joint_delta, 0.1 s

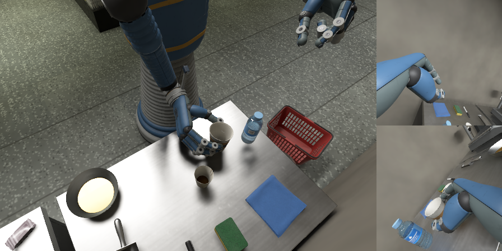R joints 101 11 15 114 -1 90 64, 735 -205 72, 80 54 -26, 56 -83 0, 63, tips 27 29 198, 37 119 199, 7 117 199, -22 114 194. L joints 135 36 27 118 -35 38 32, 750 85 391, 34 -83 -44, -91 -18 -37, 11, tips 27 -49 198, 29 -101 200, 11 -70 120, -19 -64 107. Torso joints 340. Camera 1017 -562 797, -45 33 -83, 57 82 2

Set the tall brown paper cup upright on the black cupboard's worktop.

R500500500500500500500486t500504499i500496500m500498499r500500500 L500500500500499500500501t500500500i500500500m500500500r500500500
